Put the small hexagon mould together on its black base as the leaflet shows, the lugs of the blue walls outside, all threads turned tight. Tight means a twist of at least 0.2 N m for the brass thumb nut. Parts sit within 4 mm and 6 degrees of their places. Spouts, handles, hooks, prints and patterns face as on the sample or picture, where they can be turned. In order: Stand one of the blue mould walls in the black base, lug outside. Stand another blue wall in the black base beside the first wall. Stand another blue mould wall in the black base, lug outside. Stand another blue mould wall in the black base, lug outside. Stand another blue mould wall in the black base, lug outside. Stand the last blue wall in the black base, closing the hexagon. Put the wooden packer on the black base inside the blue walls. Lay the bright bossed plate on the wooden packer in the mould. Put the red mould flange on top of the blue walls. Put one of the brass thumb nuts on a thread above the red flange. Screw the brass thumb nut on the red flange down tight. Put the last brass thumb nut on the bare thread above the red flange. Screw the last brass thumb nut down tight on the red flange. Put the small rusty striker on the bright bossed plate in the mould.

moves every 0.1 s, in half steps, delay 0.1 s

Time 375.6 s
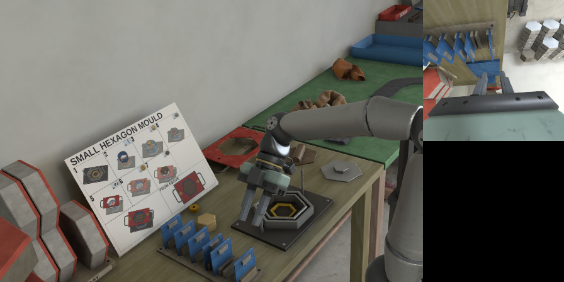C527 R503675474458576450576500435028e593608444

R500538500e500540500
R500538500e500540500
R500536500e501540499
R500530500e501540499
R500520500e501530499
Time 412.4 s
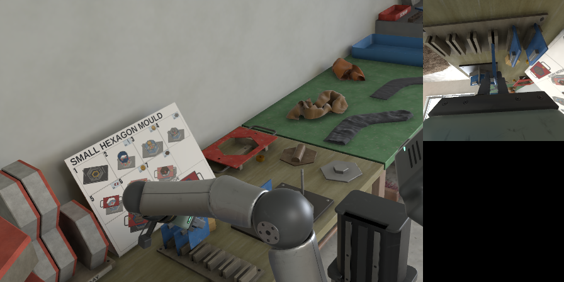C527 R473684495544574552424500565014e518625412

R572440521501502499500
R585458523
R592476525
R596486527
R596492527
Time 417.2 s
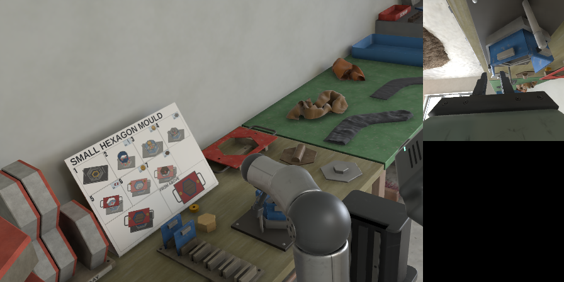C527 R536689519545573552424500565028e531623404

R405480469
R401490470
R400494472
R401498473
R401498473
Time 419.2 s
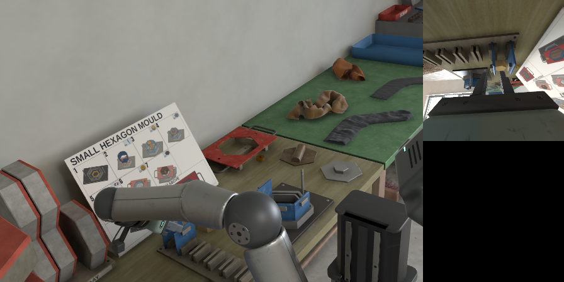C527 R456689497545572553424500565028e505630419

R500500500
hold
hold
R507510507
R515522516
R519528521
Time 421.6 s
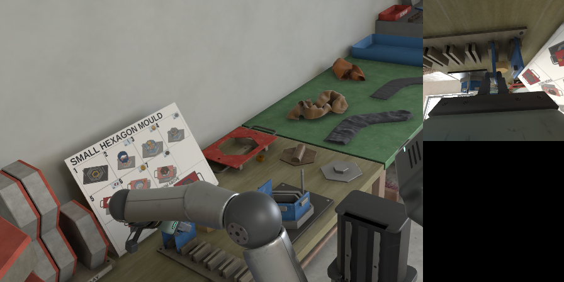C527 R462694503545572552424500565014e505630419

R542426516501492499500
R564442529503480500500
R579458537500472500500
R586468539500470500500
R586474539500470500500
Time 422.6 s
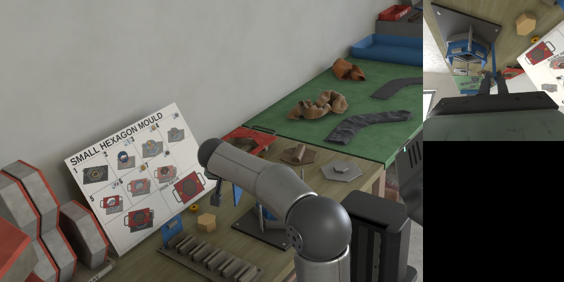C527 R502673521517572567403500525014e530623401

R587482537500472500500
R587480537500470500500
R589480536501470499500
R589482536501470499500
R587488537499470499500
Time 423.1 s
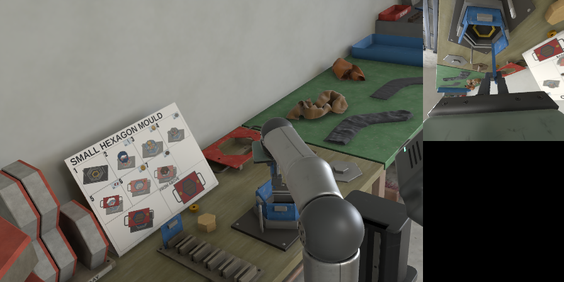C527 R526668532498572569400499497014e535623400

R587496537500468500500
R579514534501470499500
R566542529501472499500
R543568521501478499500e503510551
R518582508501488499500
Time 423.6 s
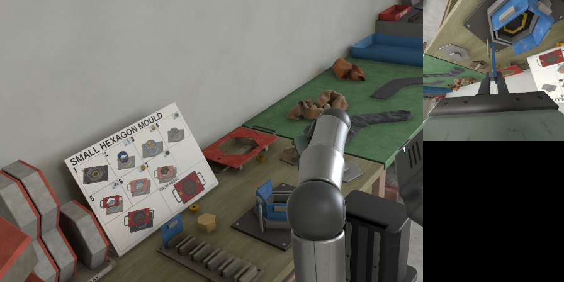C527 R547673541479572566405500470014e532624415

R496576498500496500500
R486556496
R490532495
R493514495
hold
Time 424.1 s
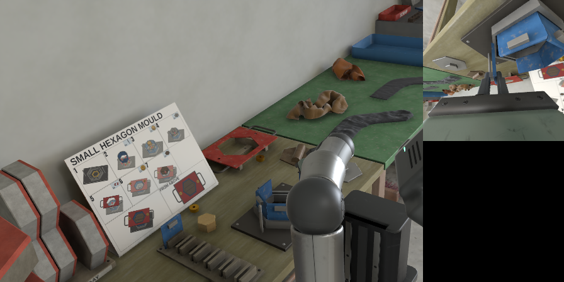C527 R547689541477572565406500467014e532625419

hold
R500498500
hold
R500500500
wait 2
R495500497503500500500
R488502495
R489504494
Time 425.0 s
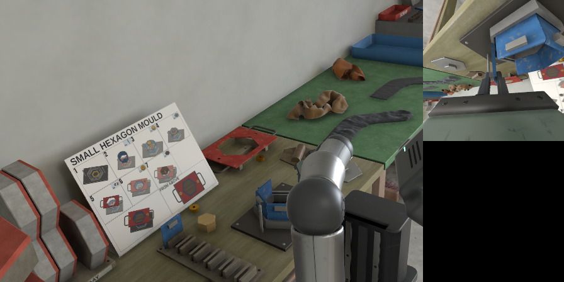C527 R546690540477571566406500467014e532625418

R493506495
R496506498
R497510500
R500518500e491500508
R501522499e490502509
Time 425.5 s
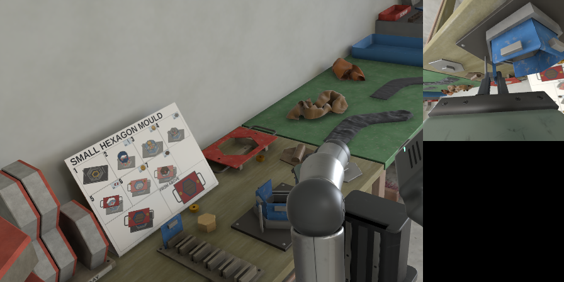C527 R544692540477571566406500467014e532625418

R499522499
R500518500
R500514500
R500508500
hold
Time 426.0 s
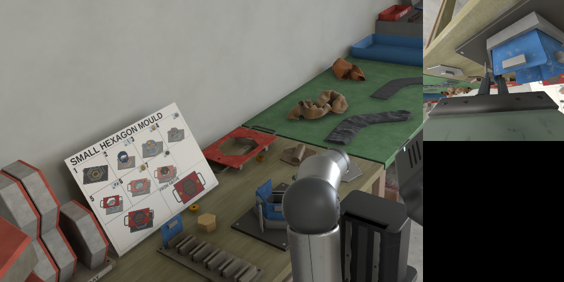C527 R544697540477571566406500467014e531626420

hold
R500500500501500499515
hold
hold
hold
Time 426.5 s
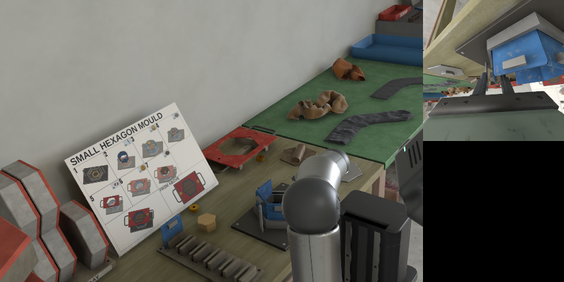C527 R544697540477571567406501467029e531626420

R502490496
R503472489
R493452477
R471442467500504500500
R450450465499512501500
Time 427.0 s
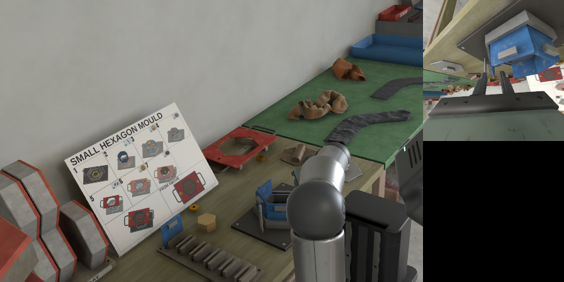C527 R543690536478571567405501467029e532624415

R434468468497520500500
R424482472499526499500
R421490474500526500500
R422496476501526501500
R419498476500528500500
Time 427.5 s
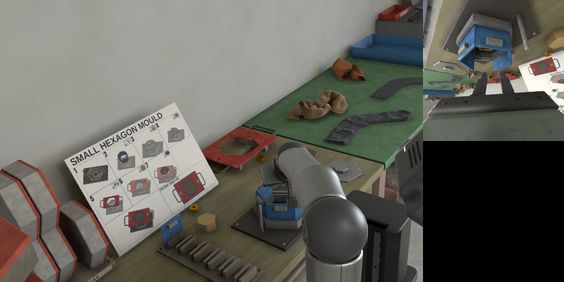C527 R524683528492572569401501487029e536623399

R414498475500530500500
R412498474500530500500
R411498472501530501500
R408500472500532503500
R405500472499532501500
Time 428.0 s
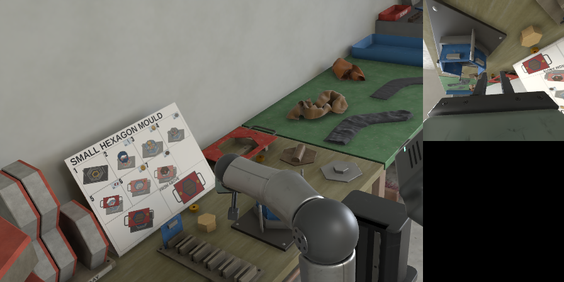C527 R499683520511571569401501515029e532622399

R405500472500530500500
R407498471500530500500
R407500471500532500500
R407502471500530500500
R407502471500530500500
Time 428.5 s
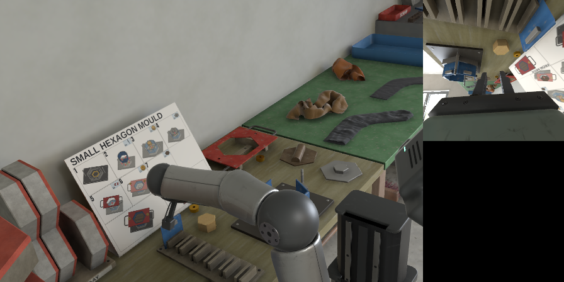C527 R473682512531571563410501543029e520625410

R407504471500530503500
R409512474500528500500
R415518477500522500500
R438526488500514500500
R472530498
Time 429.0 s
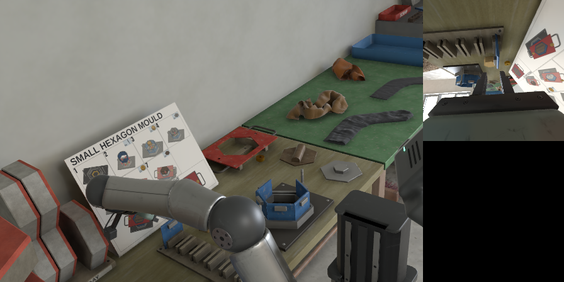C527 R449685504545572553423500564029e498633421

R493524504
R500510503
hold
hold
hold
hold
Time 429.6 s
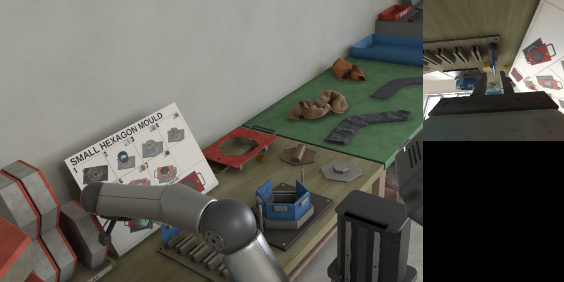C527 R447689505545572553424500565029e494635423

R507512507
R515524516
R520530520499500501500
R520530520
R517526519
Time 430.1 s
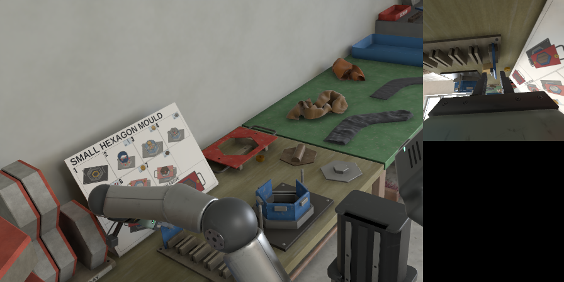C527 R450694508545572553424500565029e495635424

R513522515
R508512509
hold
hold
R500500500500500500471
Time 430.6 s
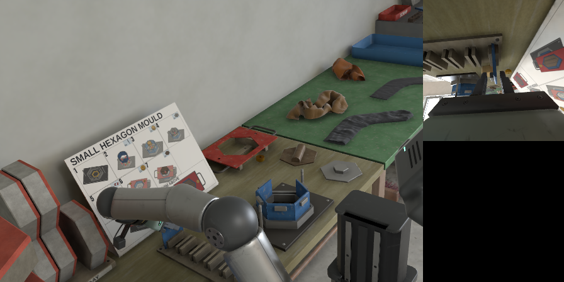C527 R452698511545572553424500565029e495636425

hold
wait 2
R500496500
R500480500
R501458499
R509444495501494501500
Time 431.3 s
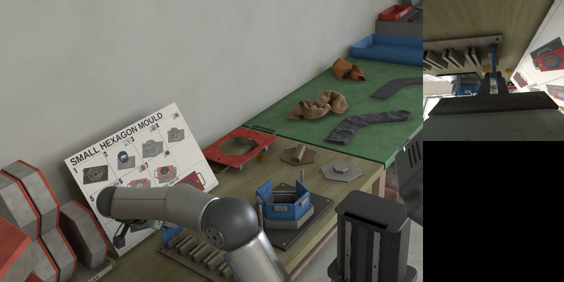C527 R452697511545572552424500565014e495635425

R516438491501486499500
R522448488501478499500
R521470487500470500500
R521478487500466500500
R521480487500466500500
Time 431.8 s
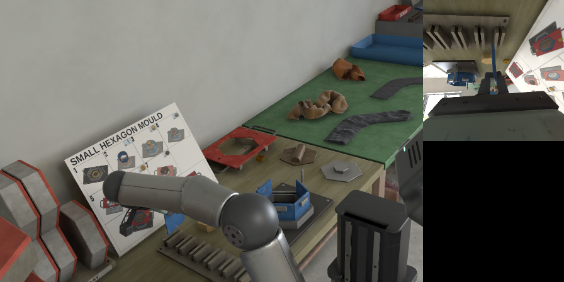C527 R457684509536572559414500552014e505629418

R522480486500466500500
R524480484500466500500
R524482484500466500500
R521482484500466500500
R522482483500466500500
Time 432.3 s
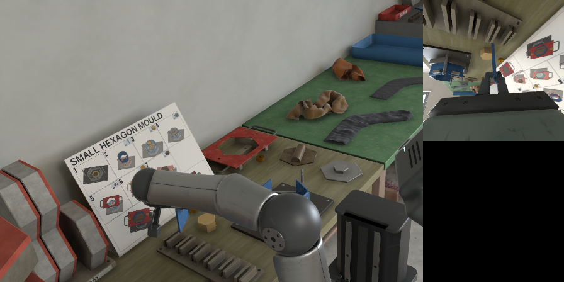C527 R463679505514572568402500521014e521624406

R524484484500466500500
R524484484500466500500
R524484481500466500500
R524484481500466500500
R524484481500466500500e539502463
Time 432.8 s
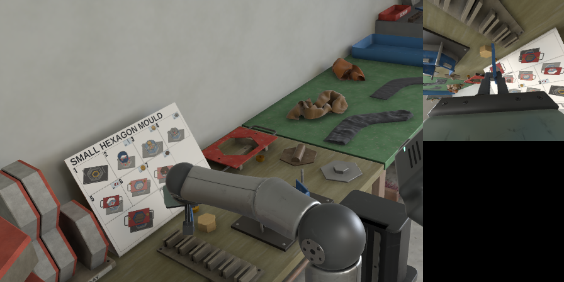C527 R469675500491572569401500488014e536622394

R522486483500468500500
R521486484500470500500
R515490487500476500500
R510494491501486499500
R504496496501494499500
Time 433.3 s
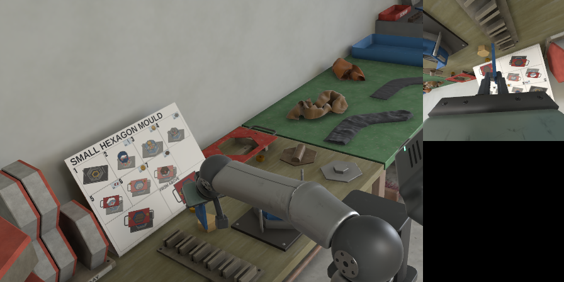C527 R475671496472572563408499460014e546623387

R501498499500498500500
hold
hold
B499500500
B494500500
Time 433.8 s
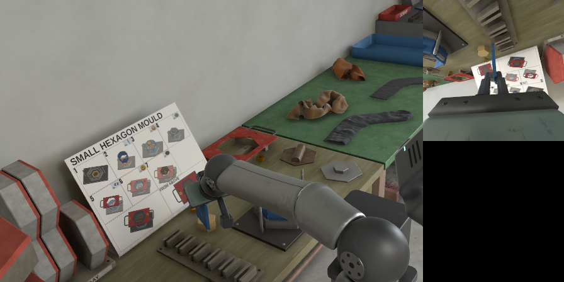C527 R475671495470572563410500457014e547624386

B484500500
B473500500
B463500500
B454500500
B446500500
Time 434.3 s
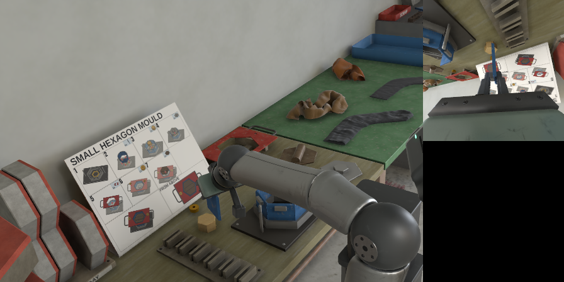C527 R484671505470572563410500457014e554624395

B441500500
B437500500
B435500500
B435500500
B437500500
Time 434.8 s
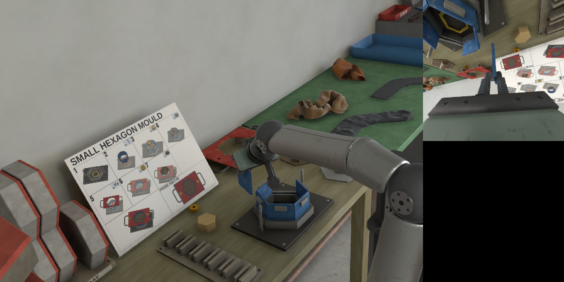C527 R506671532470572563410500457014e576624420

B441500500
B446501500
B454501500
B462499500
B472499500
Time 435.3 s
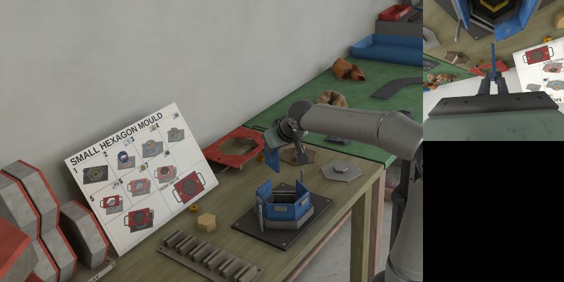C527 R526671554470572563410500457014e596624443

B483501500
B493501500
hold
hold
hold
